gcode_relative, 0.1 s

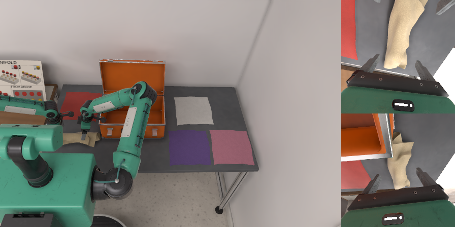R 544 29 92, -2 31 -95, -99 -13 -2, 102. L 531 157 84, -1 0 -100, -100 -10 1, 103. Base. Camera -331 -364 1329, 64 -8 -77, -3 -100 8

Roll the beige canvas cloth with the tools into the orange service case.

T1 G91 G1 X0.1 Y-0.4 Z-0.8
